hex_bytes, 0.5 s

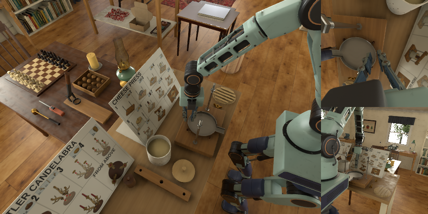R 112 720 467, 3 100 -1, -100 3 7, 20. Base. Camera 833, -3 80 59, 100 3 0

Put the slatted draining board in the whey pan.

7086EA3B67F4824C4EC30800800800
